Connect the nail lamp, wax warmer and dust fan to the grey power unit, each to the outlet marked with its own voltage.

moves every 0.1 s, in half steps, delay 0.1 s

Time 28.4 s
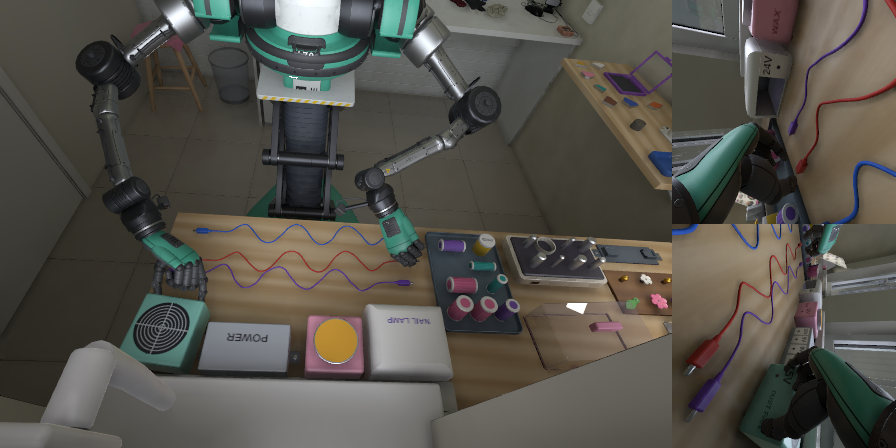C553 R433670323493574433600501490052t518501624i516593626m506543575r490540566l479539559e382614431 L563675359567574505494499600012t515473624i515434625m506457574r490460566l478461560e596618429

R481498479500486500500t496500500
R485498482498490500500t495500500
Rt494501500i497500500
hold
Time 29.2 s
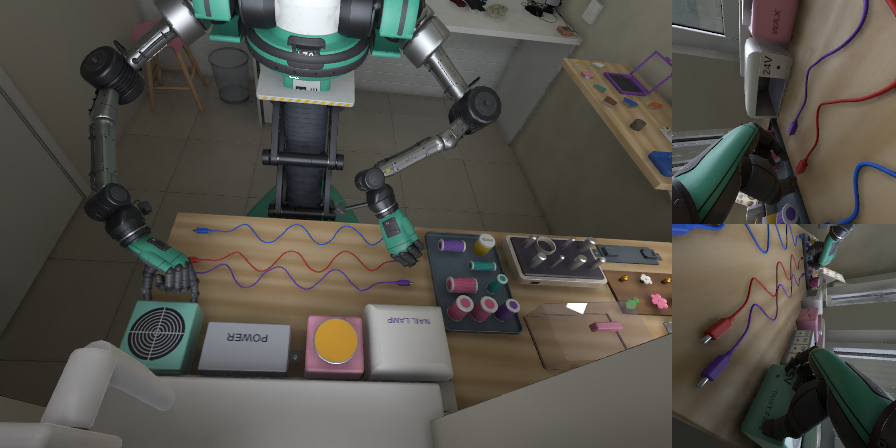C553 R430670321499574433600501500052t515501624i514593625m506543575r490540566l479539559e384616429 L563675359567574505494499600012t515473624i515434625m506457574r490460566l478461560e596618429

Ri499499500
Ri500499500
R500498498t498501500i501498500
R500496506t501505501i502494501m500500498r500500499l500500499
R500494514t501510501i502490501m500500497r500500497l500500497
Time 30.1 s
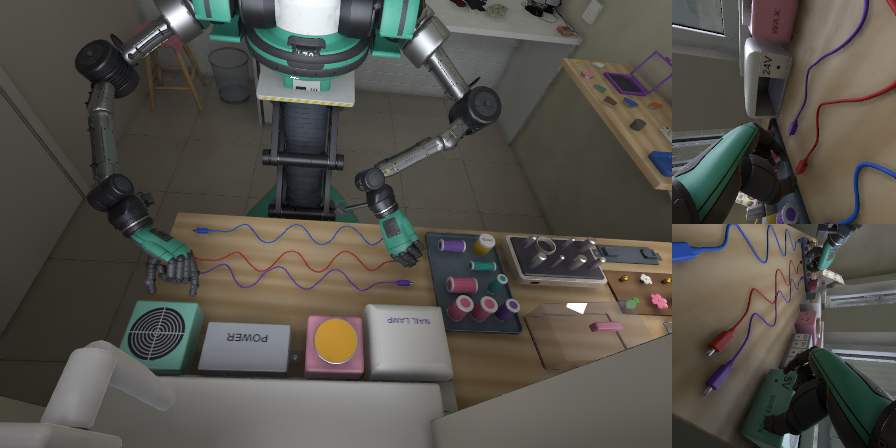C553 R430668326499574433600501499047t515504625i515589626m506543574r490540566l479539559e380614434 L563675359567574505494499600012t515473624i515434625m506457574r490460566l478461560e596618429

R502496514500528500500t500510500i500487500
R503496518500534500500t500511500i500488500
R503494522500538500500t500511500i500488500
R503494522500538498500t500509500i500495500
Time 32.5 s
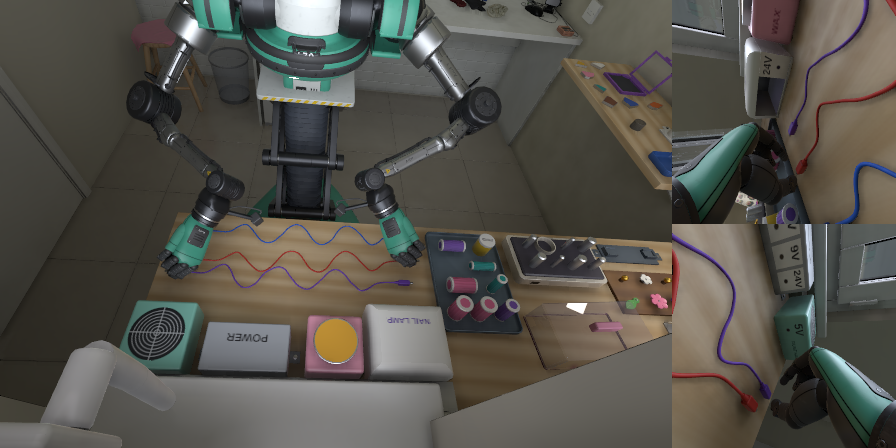C553 R425674342433574499501500400012t515527624i515566625m506544574r490540566l479539560e400634431 L563675359567574505494499600012t515473624i515434625m506457574r490460566l478461560e596618429

hold
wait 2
R500506502 L498506500
R500514502 L496514502
R500522502 L496520502500502500500
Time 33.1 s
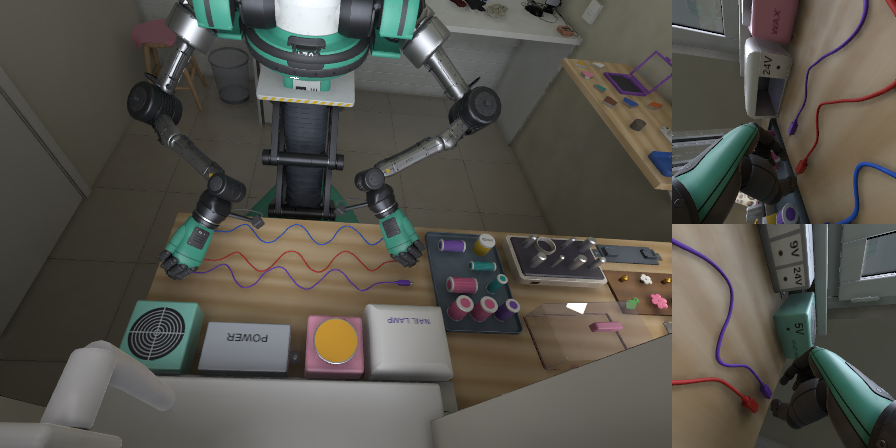C553 R425674342433574500499500400012t515527624i515566625m506544574r490540566l479539560e401634430 L563676359567574505494499600012t515473624i515434625m506457574r490460566l478461560e596618429

R500524502500500502500t500502500i500498500 L498522502t500498500i500502500
R502518502t500504500i500496500 L498518502500502500500t500495500i500504500
R502512500t500504500 L500512500
Rt500504500i500496500 L500504500i500504500
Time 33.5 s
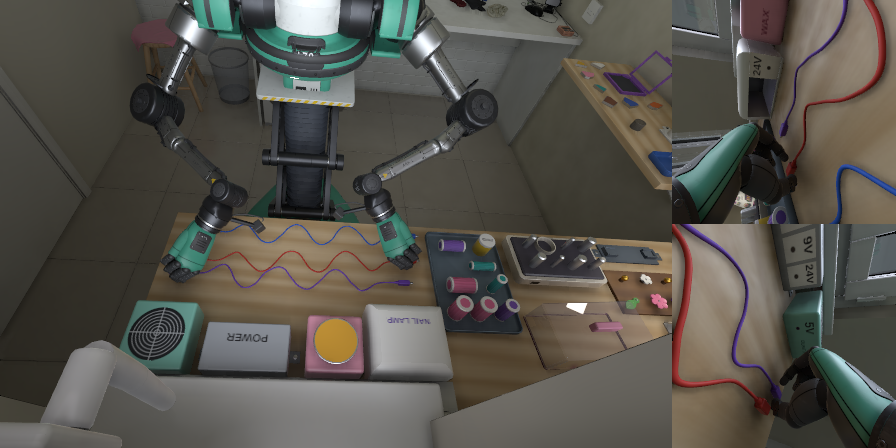C553 R425679343432573501499500400010t515529624i515565625m506544574r490540566l479539560e402635431 L562680359567574504495499600010t515471624i515435625m506457574r490460566l478461560e595620430

Rt500503500i500496500 Lt500497500i501504500
Rt500503500i500496500 Lt500497500i501504500
Rt500503500i501496500 Lt500496500i501504500
Rt500503500i501496500 Lt500496500i500504500
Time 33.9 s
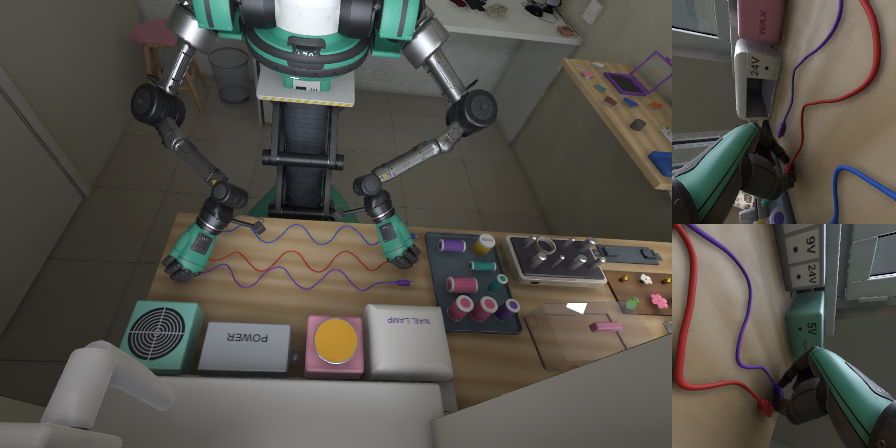C553 R425680343432573500499500400003t515533624i516560625m506544574r490540566l479539560e402636431 L562681359567574504495499600003t515467624i516440625m506457574r490460566l478461560e595620430

Rt500500499i500499500 Lt500496498i500505498
Rt501512496i502488495m500500499r500500498l500500499 Lt502483494i503517493m500500498r500500498l501500498
Rt503524490i504477489m500500497r500500497l500500497 Lt503472487i505527486m500500497r500500497
Rt504532485i506470484 Lt504469485i506529484m500500497l501500497
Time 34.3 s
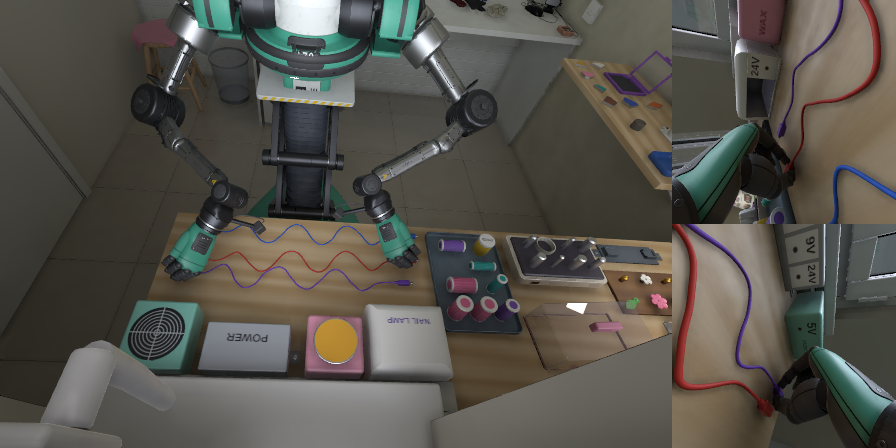C553 R425680343432573500499500400001t515534624i516558625m506544574r490540566l479539560e402636431 L562681359567574504495499600000t515465624i516443625m506456574r490460566l478461559e595620430

Rm500500497r500500497l501500497 Li505530484m500500497r500500497l501500497
R500494500m500500497r500500497l501501498 L500496500m500500497r500500497
R502486500m500500497l501501498 L500492500m500500497l501500498
R506476500500494500500m500500497r500500497l500500498 L498486500500508500500m500500497r500500497l500500498
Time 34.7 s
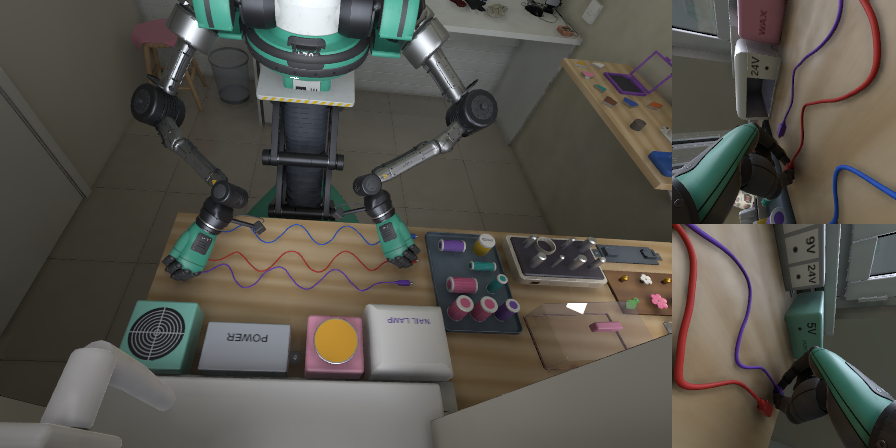C553 R425679343432573500499500400000t515536623i516557625m506544570r490540562l479540556e402636431 L562681359567574504495499600000t515463623i516443625m506456570r490460562l479461556e595620430

R514468498500486500500m500500497l500500498 L498480500500516500500
R524464495502476500500 L496474500500524500500m500500497r500499497l500500498
R534462493502468498500m500500497r500501497l500501498 L494470498500532502500
R544468493500464498500 L490470494500536502500
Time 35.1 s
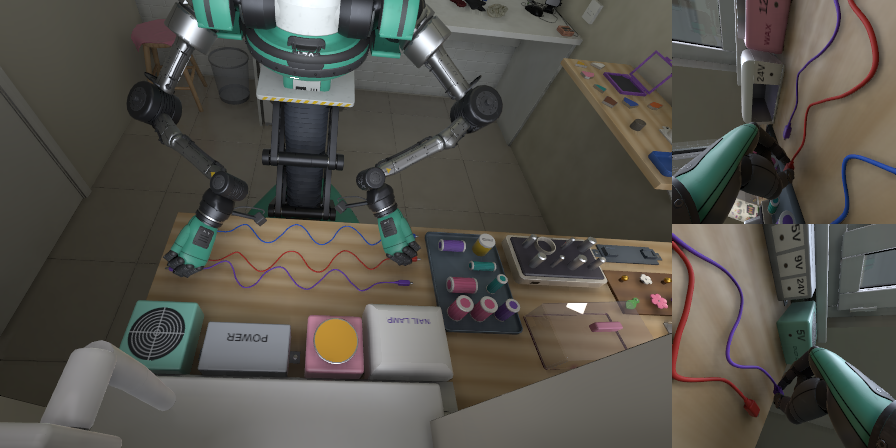C553 R428673342432573494509500400000t515536623i516557625m507544566r490540559l479540554e400634430 L561677359567574497506499600000t515463623i516443625m506456567r490460559l479461553e599617432

R550474494500462500500 L488470492500538500500m500499497r500499498l500499499e529466517
R554482496502462500500t505530486m500501498r500501499l500501498 L486474488500538500500
R556486496500464498500 L484480487500538502500
R556492496500464498500 L479486485500536502500r499499499l500499499
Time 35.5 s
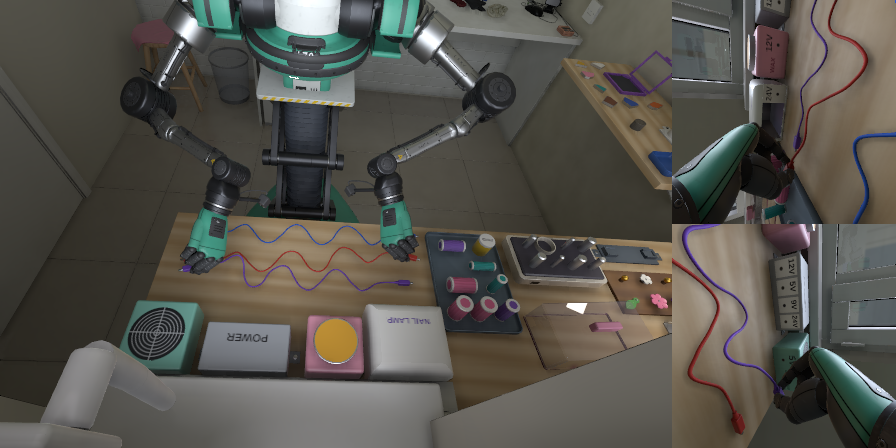C553 R439668340437574477535501406000t515536623i516557625m507544564r490541557l478541552e397632430 L559671356563574479532499595000t515463623i516443625m506455563r490459557l479460552e605611435

R556494498500462498500r500501499 L479488483500536502500
R556496498502462500500e494490492 L479490481500538502500
R556496498502464500500e496488490 L479490481500538502500
R556496498500464498500 L479494481500538500500
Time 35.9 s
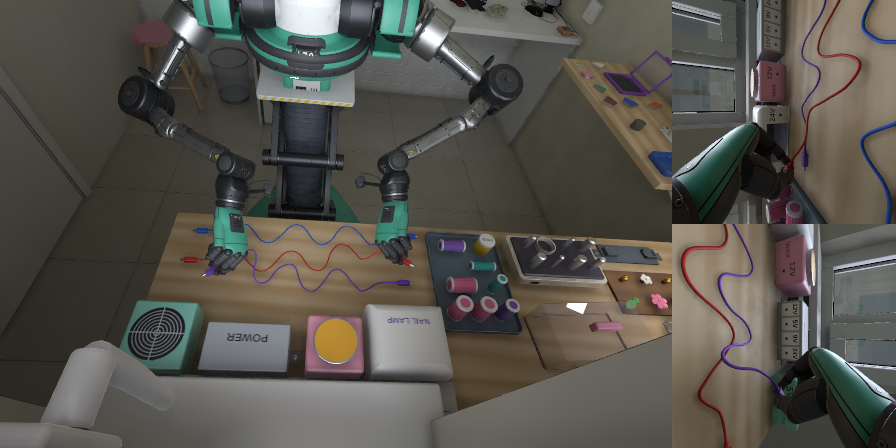C553 R451666338445574461559501419000t515536623i516557625m507545563r490542556l478542551e397631429 L554668352555575463557499582000t515463623i516443625m507455563r490458556l478459551e608608438

R556496498500464498500 L479494479500538500500
R554496498502462498500 L477496481500538502500
R554496496502462498500 L479496481500536502500
R554496490500464498500 L479496479500536502500
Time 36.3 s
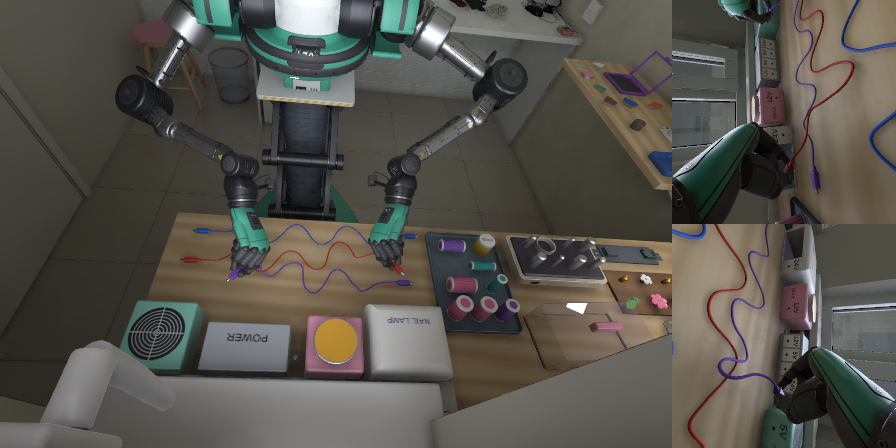C553 R463666337458575449578502438000t515536623i516557625m507545563r490542556l478542550e397629427 L549667347542575450577499564000t515463623i516443625m507455563r490458556l478459551e609605439

R554498484500464498500 L479498479502538502500
R551500478500462498500 L479498479502538502500
R547500474502462498500 L479498479500538500500
R543502469502462498500 L477500479500538500500e491466470
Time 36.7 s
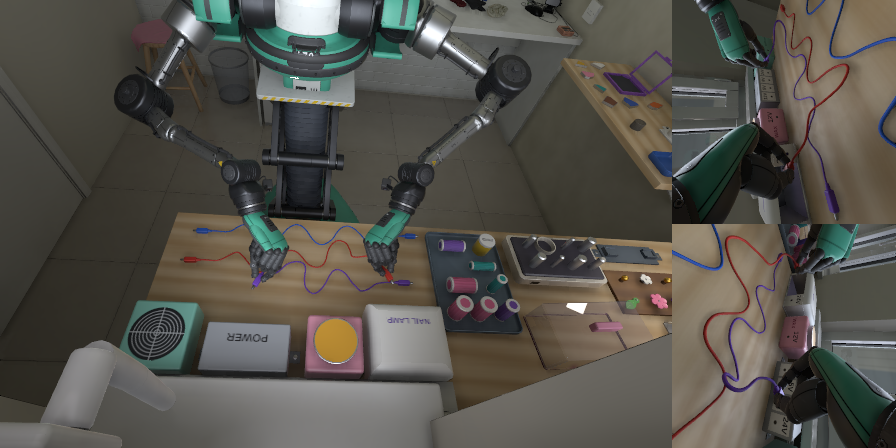C553 R475666334473575439592501461000t515536623i516557625m507545563r490542556l478542550e400626423 L544667342527576441591499540000t515463623i516443625m507455563r490458556l478459551e609602437

R539502463502462498500 L477500479500538502500e487454462
R529502465500466498500 L483500483500534502500e485458464
R519500471500472498500 L492500486500528500500e489476478
R513500478500474500500 L494502490500524500500e492500488
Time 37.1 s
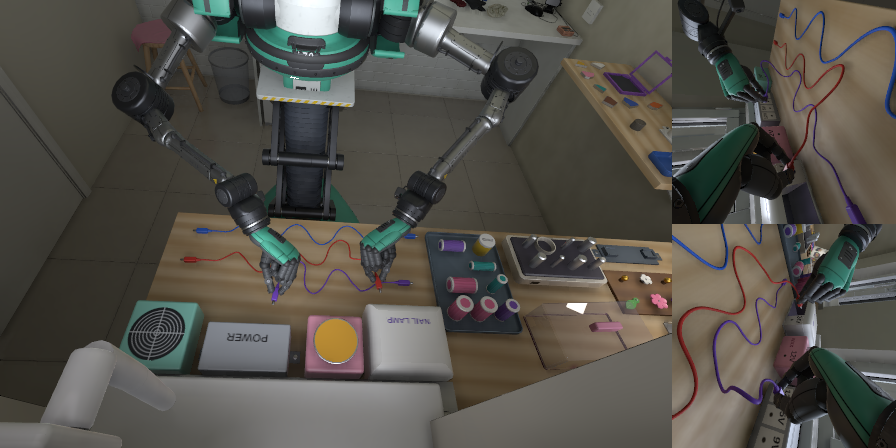C553 R484666326491576435599501487000t515536623i516557625m507545563r490542556l478542550e404620415 L539667338510576436599500515000t515463623i516443625m507455563r490458556l478459551e606594430

R509500484500476500500 L492500492500522500500e492518492
R508500488500480500500 L494500494500520502500e494524498
R504500492502488498500 L496500498500514502500
hold
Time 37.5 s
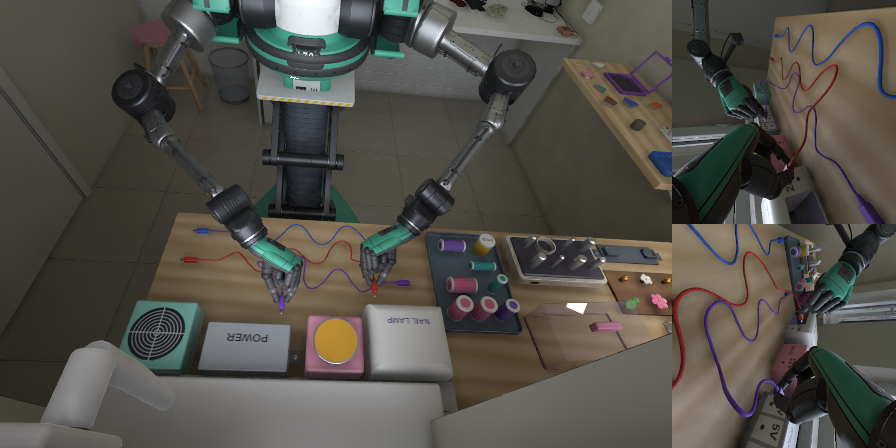C553 R487667322502576435600501504000t515536623i516557625m507545563r490542556l478542550e407617412 L537668336500576435600500499000t515463623i516443625m507455563r490458556l478459551e605596428

R500500500500500500500
hold
hold
Rt506530486r499501500
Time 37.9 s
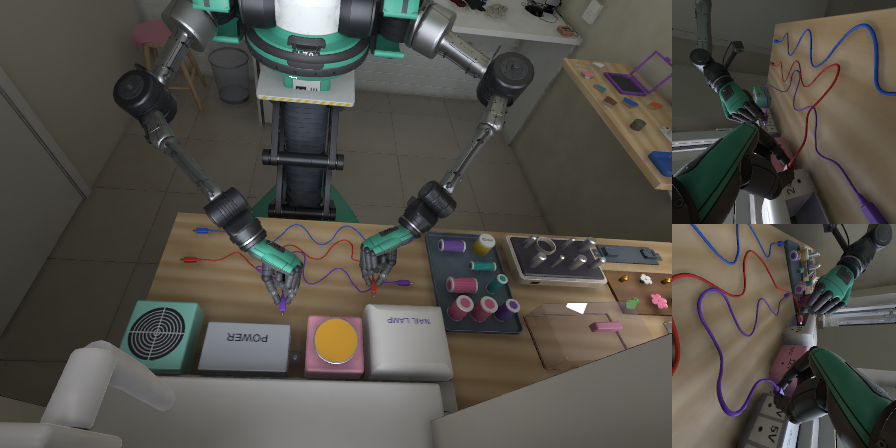C553 R487666322503576435600501506000t515536623i516557625m507545563r490542556l478542550e408617412 L537667336498576435600500497000t515463623i516443625m507455563r490458556l478459551e604597428

L500500500
hold
R498504500 L500506500
R498512498 L502514498
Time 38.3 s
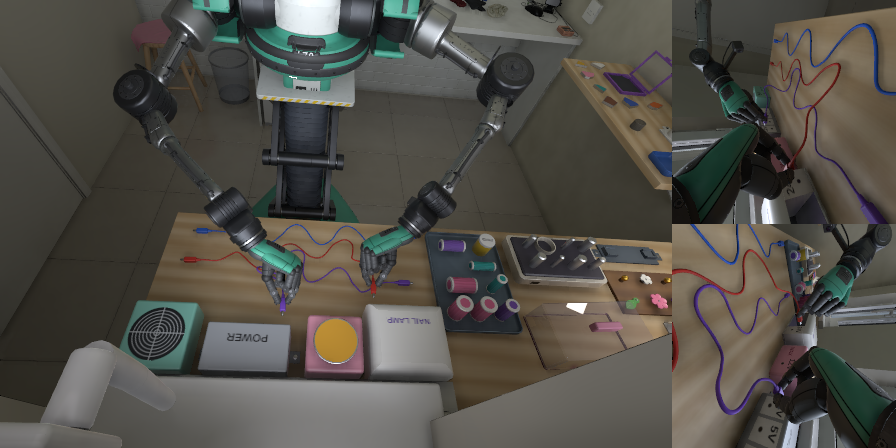C553 R487666322503576435600501506000t515536623i516557625m507545563r490543556l478542550e408617412 L537668335498576435600500497000t515463623i516443625m507455563r490458556l478459551e604597428

R498522494498502500500 L504522496
R498526492498504500500 L504526494500500498500
R496526492 L504526494
R498520490 L504520490
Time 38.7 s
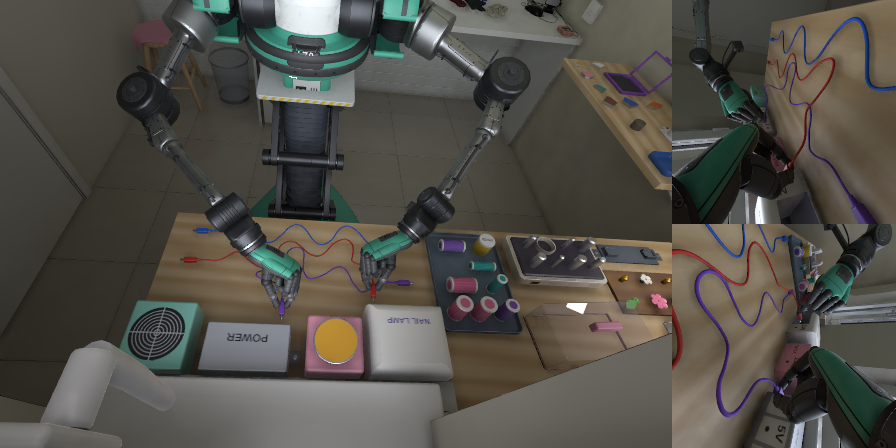C553 R487670321502576435600501504000t515536623i516557625m507545563r490543556l478542550e409618412 L538672335498576435600500497000t515463623i516443625m507455563r490458556l478459551e603600428

R498512488 L502512490
R500504490 L502506492t505471487r500499500l500499500
R500500492 L500500492
R500498492 L500498490
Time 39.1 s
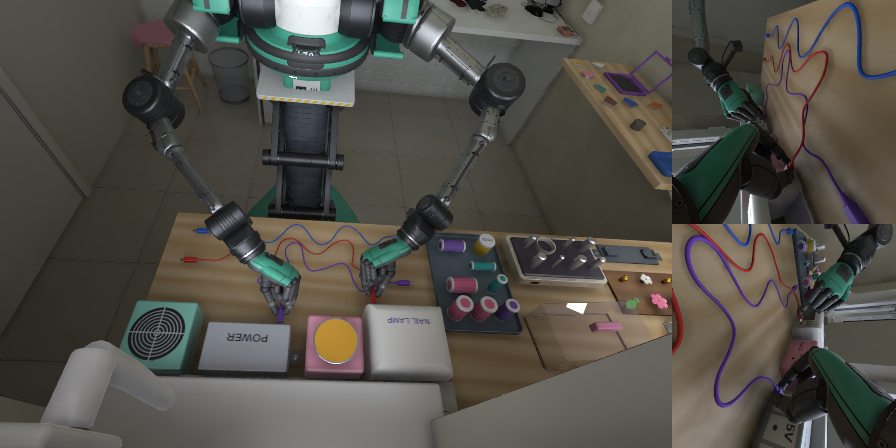C553 R486674318502576435600501504000t515536623i516557625m507545563r490543556l478542550e411619412 L538675333498576435600499497000t515463623i516443625m507455563r490458556l478459551e602602426

R500498490 L500498490
R500500490 L500500490
R500500490 L502500490
R500498490 L502498490
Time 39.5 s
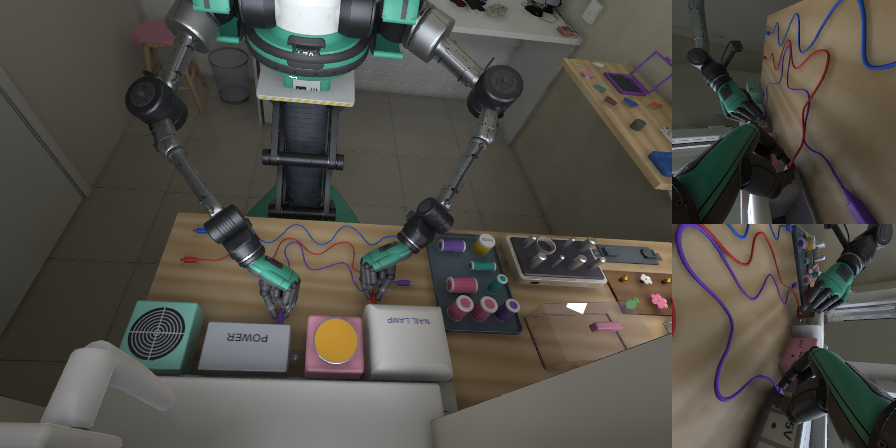C553 R486674316502576435600501504000t516536623i516557625m507545563r490543556l478542550e413619411 L538675331498576435600499496000t515463624i516443625m507455563r490457556l478458551e600603425

L500498492
hold
R498502494500502500500
hold
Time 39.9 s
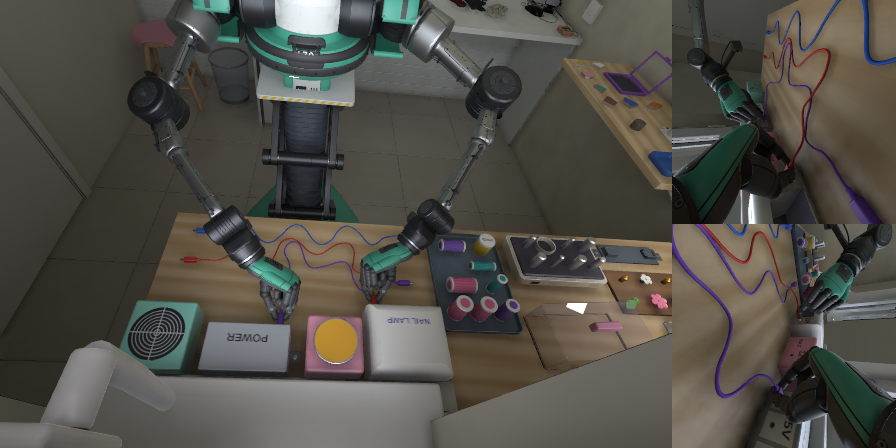C553 R486673316502576435600501504000t516536623i516557625m507545563r490543556l478542550e414619410 L538675330498576435600499496000t516463624i516443625m507455563r490457556l478458551e600603425

R498500496
hold
hold
hold
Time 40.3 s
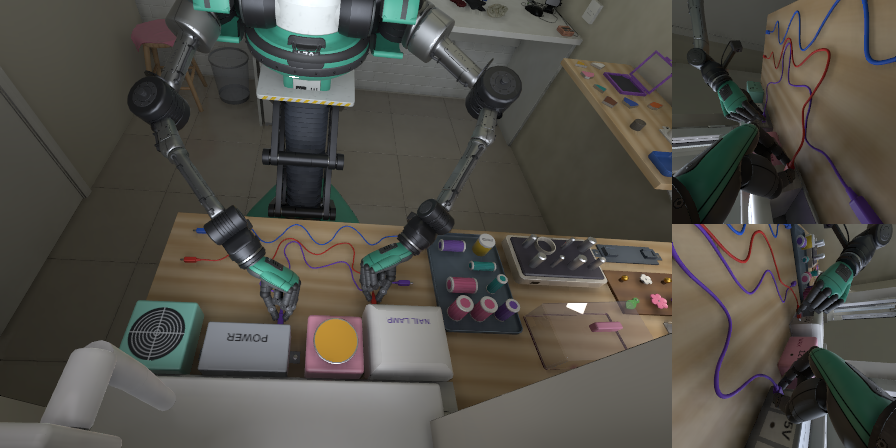C553 R486673316502576435600500503000t516536623i516557625m507545563r490543556l478542550e414619410 L538675330498576435600499496000t516463624i516443625m507455563r490457556l478458551e600603425

R498502492494500500500 L502502492498500500500
R496504490492500500500 L502502488496498500500
R496504488494500500500 L502502486
R495504484 L501502484
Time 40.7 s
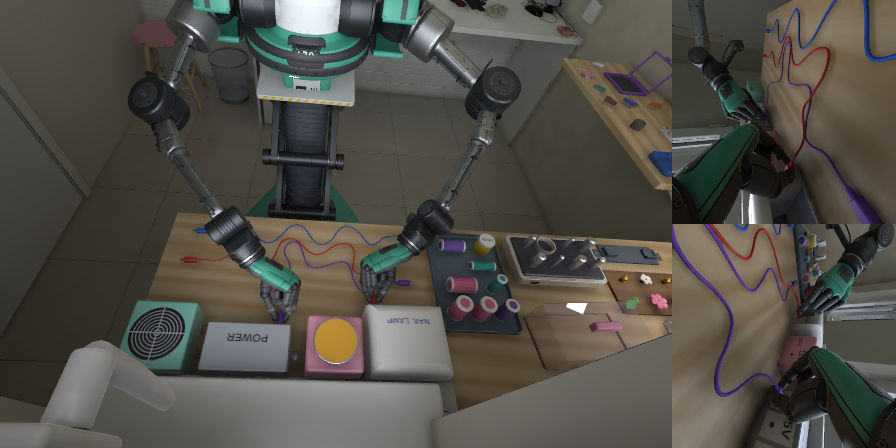C553 R486674315502573432600501504000t517536623i516557625m507545563r490543556l478542550e414620411 L538675329498575434600500497000t516463624i516443625m507455563r490457556l478458551e600604425

R495504482 L501502484
R493502480 L503502482
R493502478 L503502480
R493504478 L503502478
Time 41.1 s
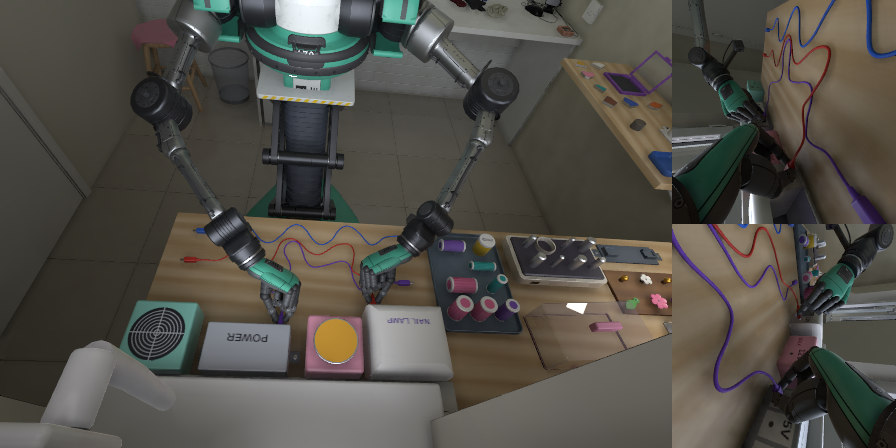C553 R487673314503573432600500504000t518536623i516557625m507545563r490543556l478542550e415620410 L538675329498576435600500497000t517463624i516443625m507455563r490457556l478458551e599604424

Rt501529486 L503500478
hold
R493504484
hold
hold
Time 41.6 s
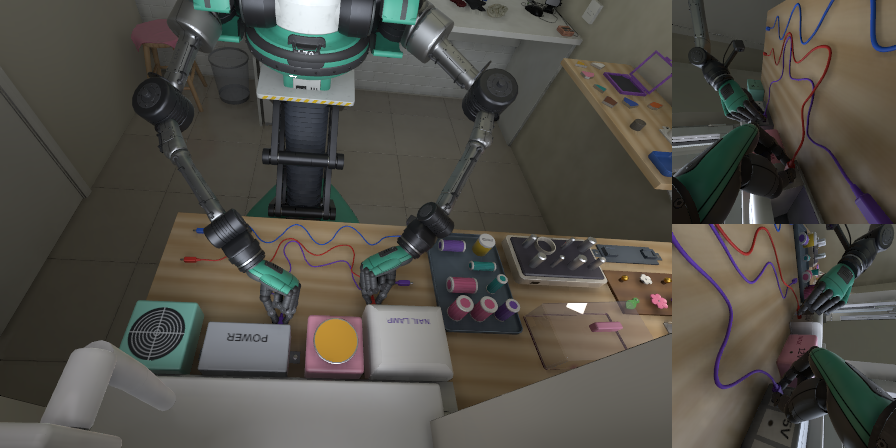C553 R487674313503573432600500504000t519537623i516557625m507545563r490543556l478542550e416620410 L538675328498576434600500497000t518463624i516443625m507455563r490457556l478458551e598605424

R496502492e492492496 L502502494
R496502502 L502502502t501471486
R498500506 L500502506
R498498508 L498500508
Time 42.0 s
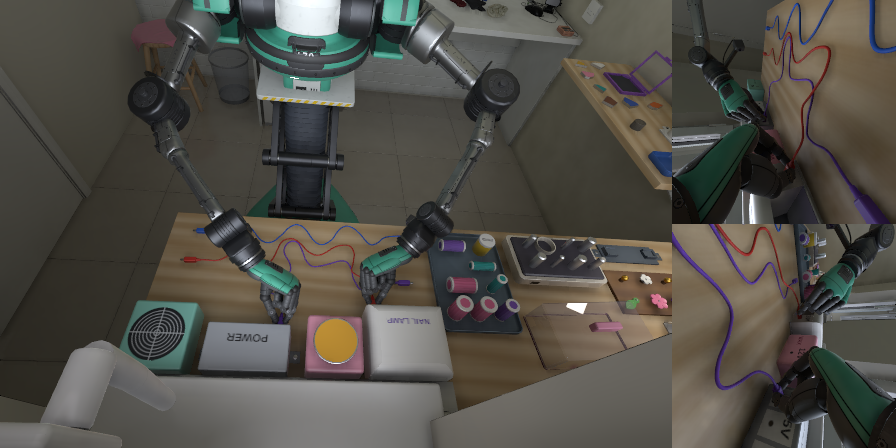C553 R487674314502573432600501504000t517537623i516557625m507545563r490543556l478542550e414619410 L538675328498575434600499497000t516463624i516443625m507455563r490457556l478458551e599604424

R500498508 L498500508
hold
hold
R500500496 L500498496e494496492
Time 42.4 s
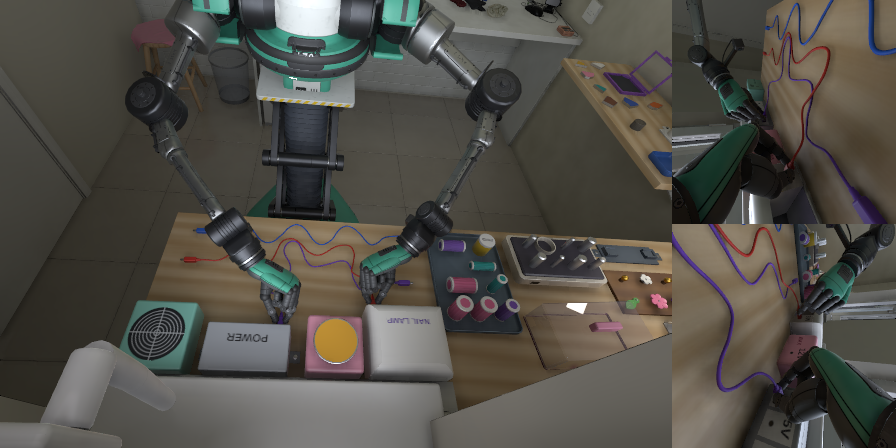C553 R487674314502573432600501503000t516537623i516557625m507545563r490543556l478542550e413619410 L538675328499575434600499498000t515463624i516443625m507455563r490457556l478458551e600604425

R500498488t501523490i504477489 L500498488t503477491i505524489
Rt500508497i501492497 Lt500492497i501508497
R498500494t499500500i499500500 L500500494t499500500i500499500
R500502500t499499500i499501500 L500500498t499501500i500499500
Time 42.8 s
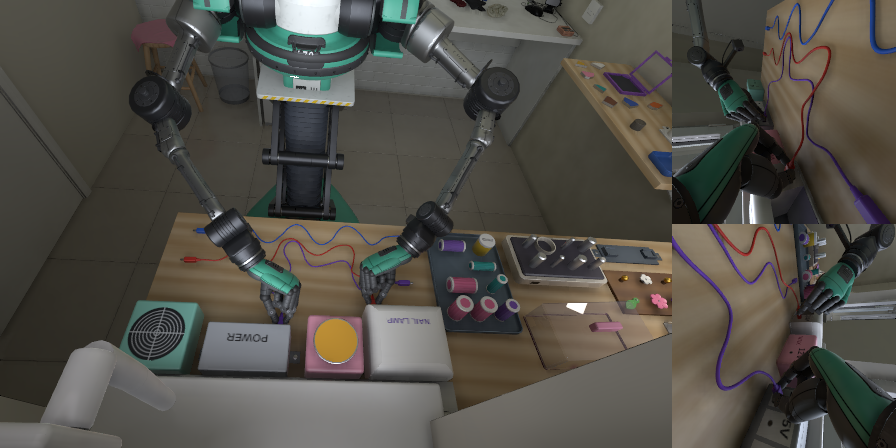C553 R487673314502573432600501504000t517536623i517558625m507545563r490543556l478542550e415619410 L538675328499575434600499497000t516464624i516442625m507455563r490457556l478458551e599604424

R500500504t499498500i500502500 L500500502t499502500i500498500
R498498506t499498500i500502500 L500498504i500498500
R498496506t499494500i499506500m500500502r500499501l500499501 L500494506t499506500i499494500m500500502r500501501l500501501
R500486510t499494500i499507500m500501504r500498504l501497503 L500484510t500507500i499493500r500501502l500500503
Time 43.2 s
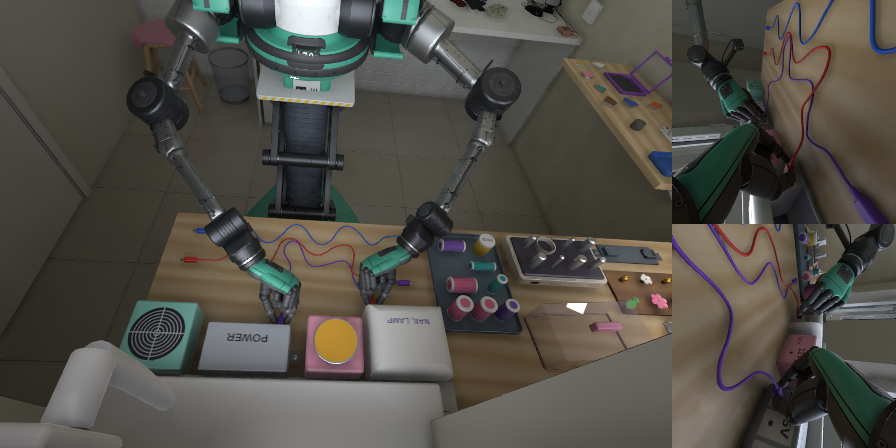C553 R486673314502573432600501503005t516533624i516561625m507545563r490543556l478542550e414619410 L538675328499575434600499497004t515467624i516440625m507455563r490457556l478458551e599603424

R500476514m500499507r500499504l500499504 L500476514500498500500i499496500m500501507r500502506l500501504
R499474520500508500500i499502500m500497506r500499507l501499503 L498478514500490500500t500502500i500498500m500501504r500501504l501502506
R497478524500518500500m500498505l501500505 L498486512500482500500m500501507r500502504l501501503
R497482524500518500500t499499501i500499500m500499504r500499505 L496490510500482500500m500500505r500502503l501500502
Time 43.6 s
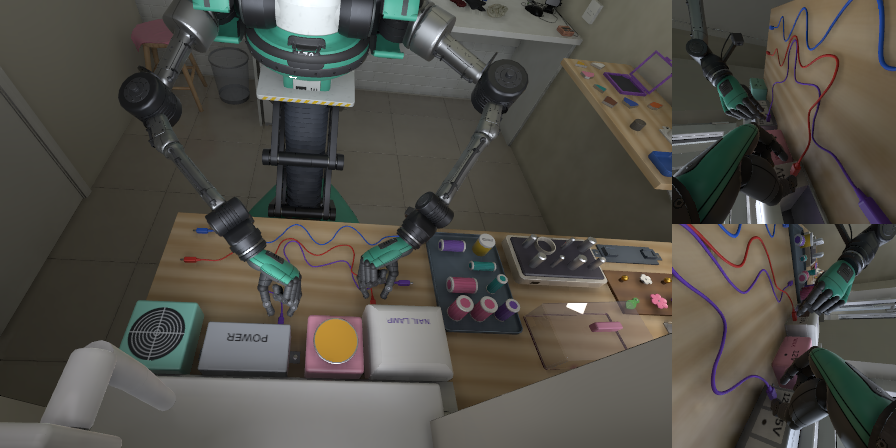C553 R486669317499573432600501500012t516528624i515567625m507543570r490541562l478540555e410617411 L538671331502575434600499502013t515473624i515434625m507456568r490459561l478460556e601600425

R493486522500516500500r500500502l500500504 L496492512502486500500m500500505r500501503l500500502
R489488520500516500500r500500502l500500502 L496492512502486500500e506492506
R491488520500516500500m499501501 L500492512500484500500r500500502e513524520
R489486520500516500500 L504494510500482500500r500499502l501501501e515534526
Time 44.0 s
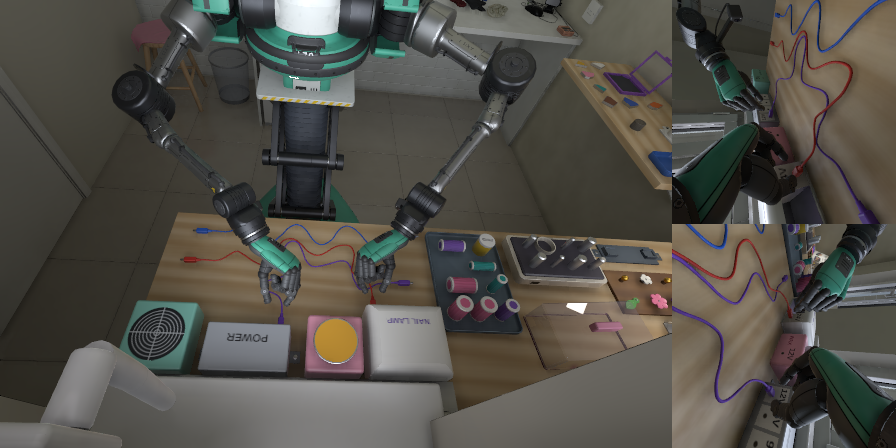C553 R484666322491573432599501487013t515527625i515566625m507543573r490540566l478539559e406618413 L537670333509575435599499513012t515472624i515434625m507457574r490461564l478460559e602593424

R479488529500522500500m500501501 L504488514500476500500
R461490535500532500500 L507486520500466500500
R451492538500538500500e473520533 L509484520498460500500
R447494534500540500500 L513486520498460500500
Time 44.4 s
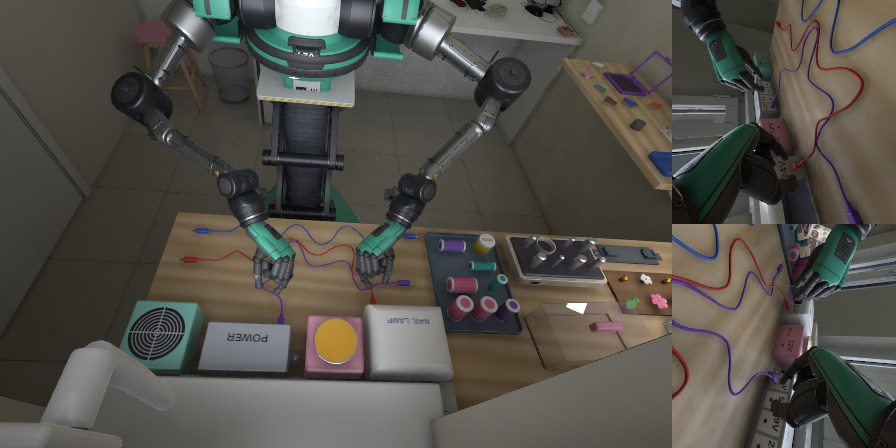C553 R478664329478573435595500469013t515527625i515566625m507544574r490540566l478539559e401622418 L539668337522576438594499533012t515472624i515434625m507457574r490460566l479461559e605600430

R445500532500538500500 L517490517498460500500
R445504530500538500500 L521494515498460498500
R445506528502538500500 L520498513500460498500
R443504528502540500500 L522500511500460500500
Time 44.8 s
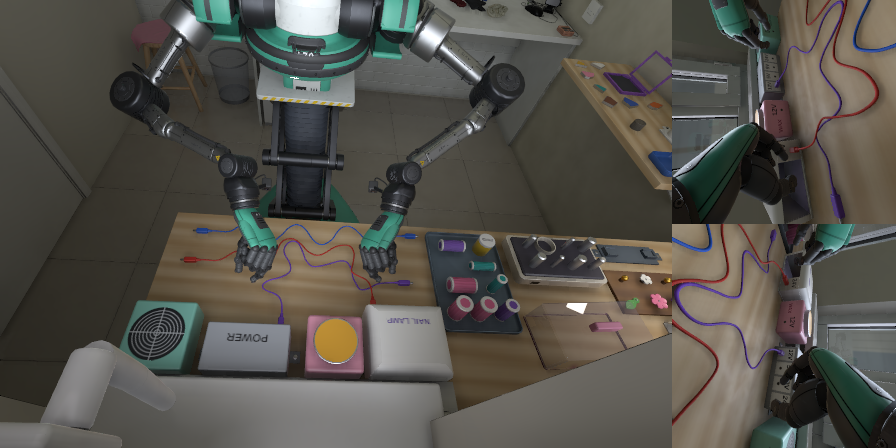C553 R466664335462573443583499444013t515527625i515566625m507544574r490540566l478539559e396626425 L543666340539575447581499559012t515472624i515434625m507457574r490460566l479461559e606606434

R443504528500540502500 L522504509500460500500
R443504528500538502500 L524506507500460498500
R445506528502538502500 L524508507500462498500
R443506526502538500500e492504512 L524512505500462498500
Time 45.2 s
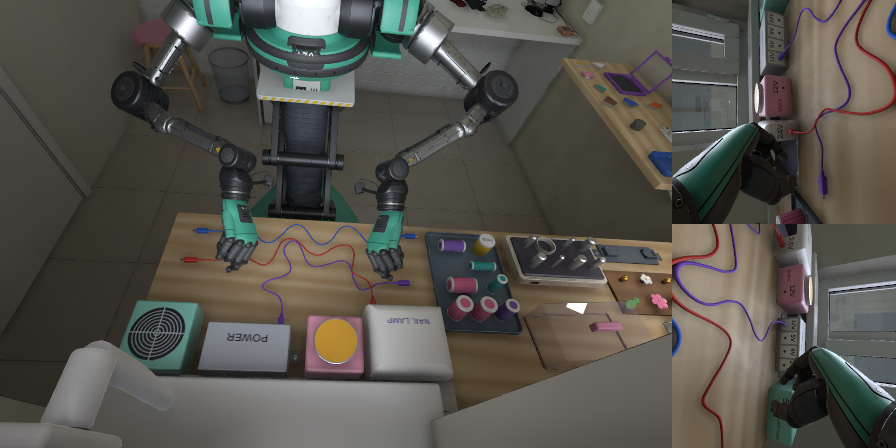C553 R453664342448573456564499423013t515527625i515566625m507544574r490540566l478539559e394629430 L549666343553575460561499580012t515472624i515434625m507457574r490460566l479461559e604610433

R443508526502538500500e492502512 L522516503500460500500
R441510526500538502500e494504512 L520518501500460500500
R445514524500538502500 L516522497500460498500
R447522520502540502500 L512524496500462498500
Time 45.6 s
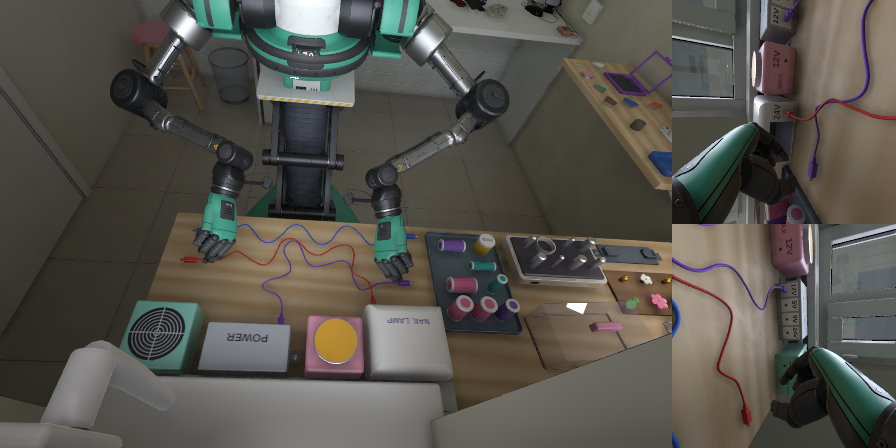C553 R440666348438574472540499408013t515527625i515566625m507544574r490540566l478539559e392630434 L554670344562575477535499594012t515472624i515434625m507457574r490460566l479461559e599614430

R458530511502540500500 L508522494500462498500e461520469
R472532505500538500500 L504520494500462500500e457516469
R486528498500530500500 L502514494500468500500
R494518496502520502500 L500508496500478498500
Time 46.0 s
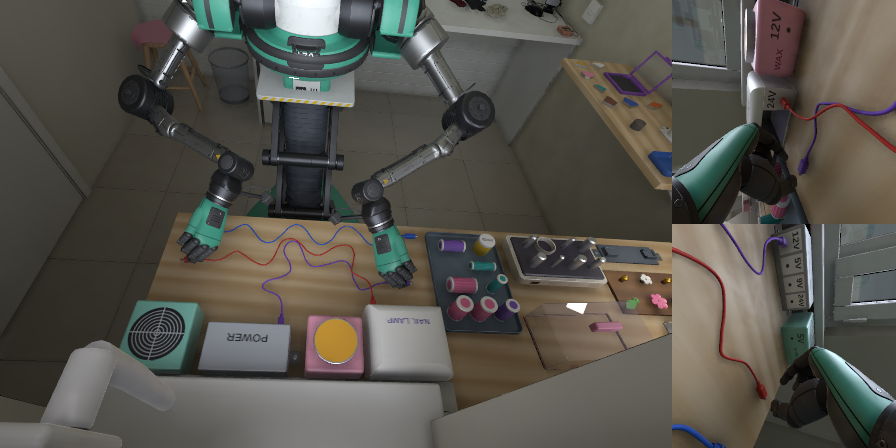C553 R432672351433574491513499401013t515527625i515566625m507544574r490540566l478539559e395633434 L556675343566575495508499600012t515472624i515434625m507457574r490460566l479461559e591618424

R500510498502512502500 L500504498500488498500
R500502500500504500500
hold
hold
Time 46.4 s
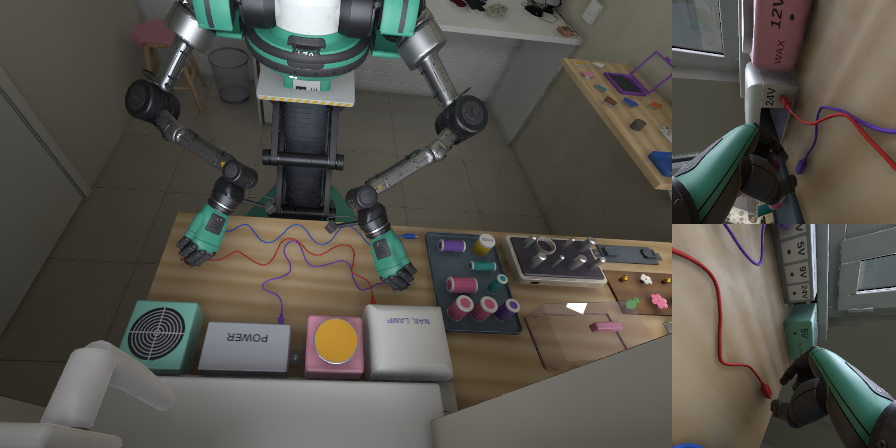C553 R432674351433574496506500400013t515527625i515566625m507544574r490540566l478539559e399635433 L556676343567574501500499600012t515472624i515434625m507457574r490460566l479461559e587620422

R500508500 L500506500
R500514502 L500514500500498500500
R502520502 L500522500
R500522502t500504500i500498500 L500522500500498500500t500498500i500502500
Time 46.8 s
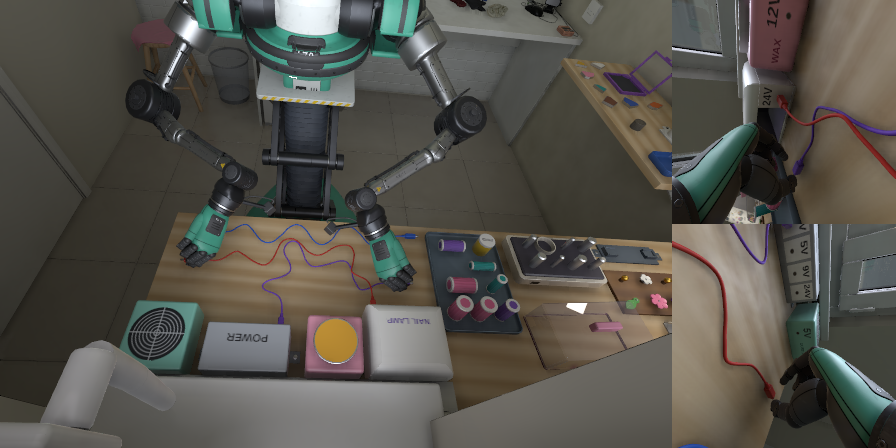C553 R432676351433574496506500400013t515527625i515566625m507544574r490540566l478539559e398635433 L556677343567574501499499600012t515472624i515434625m507457574r490460566l479461559e586620422

R500518502t500506500i500496500 L498518500500498500500t500496500i500504500
R500510500t500506500i500496500 L498512500
R500504500t500506500i500495500 Lt500497500i500504500
R500502500t500505500i500495500 Lt500497500i500504500
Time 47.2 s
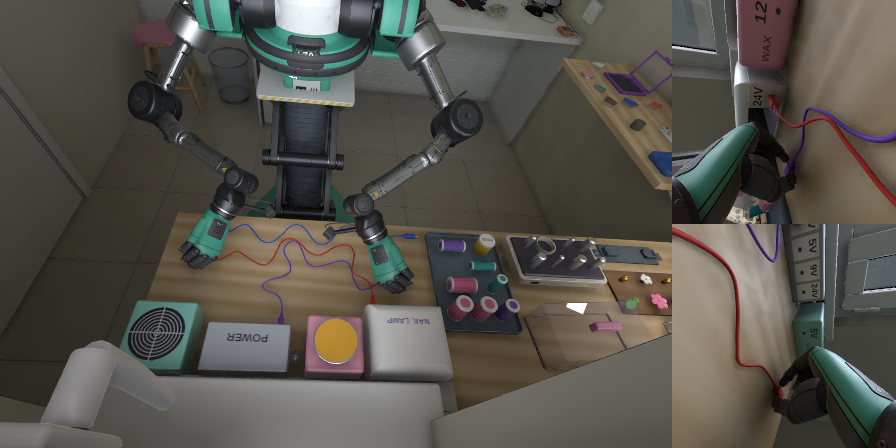C553 R432680351433574496506500400006t515532625i515563625m507544574r490540566l478539559e399636434 L556681343567574502498499600007t515469624i515437625m507457574r490460566l479461559e585622422

Rt500505500i500495500 Lt500497500i500504500
Ri501495500 Lt500497500i501505500
Rt501512496i502489496m500500499r500500499 Lt500497500i501505500
Rt503524490i504477490m500500497r500500497l501500497 Lt500501500i500501500
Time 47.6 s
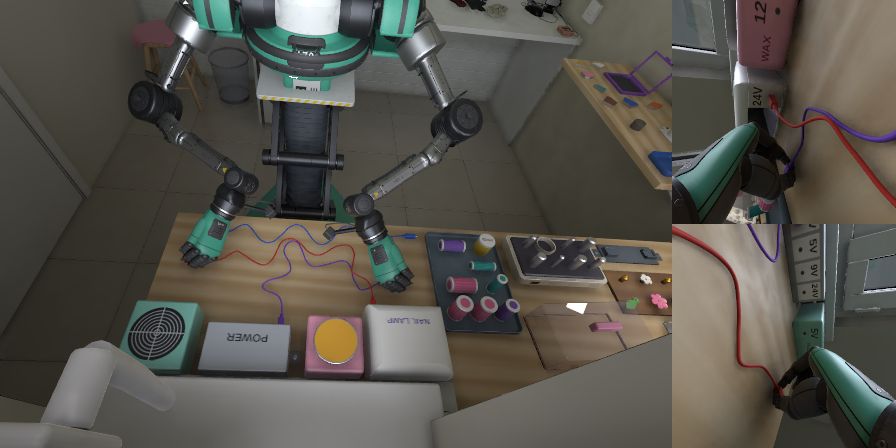C553 R432680351433574496506500400001t515535625i516559626m507544574r490540566l478539559e399636434 L556681343567574502498499600002t515466624i516441626m507457574r490460566l479461559e585622422

Rt504534483i506469483 Lt501489496i502511495m500500499r500500499l500500499
Rt504532483m500500497r500500497 Lt503476490i504523489m500500497r500500497l500500497
Rt507531484i501468482m500500497r500500497l501500498 Lt504468485i506530484l501500497
Rt512530485i504468483m500500497l501500498 Li505529485m500500497r500500497
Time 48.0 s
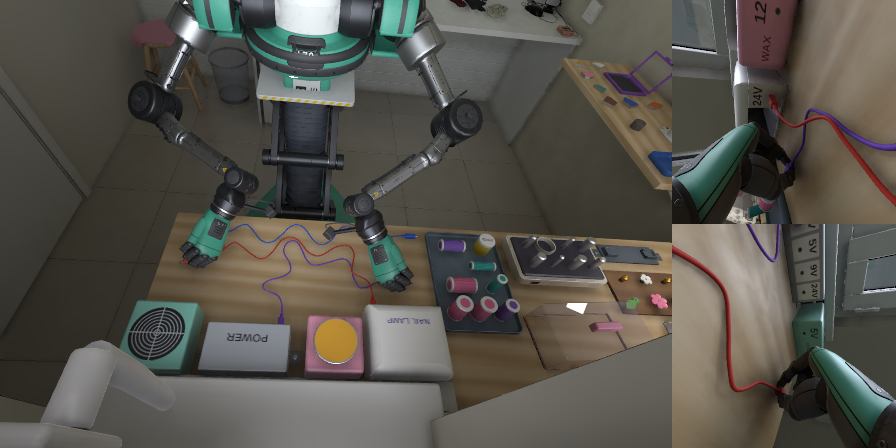C553 R432680351433574496506500400000t508540623i518558625m507544571r490540563l479539556e399636434 L556681343567574502498499600000t515464623i517443625m507456572r490460564l479461558e585622422

Rt514530485i505469483m500500497r500500497l500500498 Lm500500497r500500497l501499498
R500496500 L500496500m500500497l501500498
R500490500t514531485i505469484m500500497r500501497l500500498 L500490500m500500497r500500497l500500498
R500482500500496500500 L496480500498506500500m500500497r500500497l500500498
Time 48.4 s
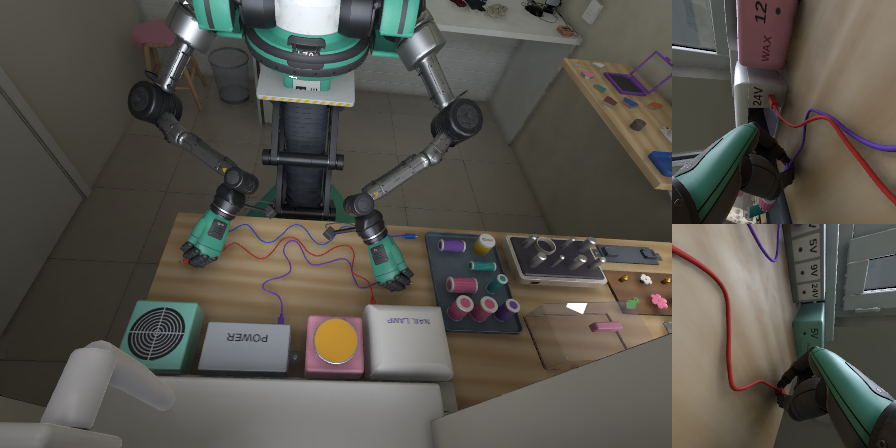C553 R432679351433574496506500400000t509539623i517558625m507544567r490540560l479539554e399636434 L556681343567574502498499600000t515464623i517443625m507456568r490460561l479460555e585622422

R502476498500488500500 L492472500500514500500
R506470496500478500500t513532484m500500497r500501498l500501499 L486466500500524500500t505471486m500500497r500499497l500499498
R510466494500470500500 L482464499500532502500
R514468490500468500500 L474468497500536502500
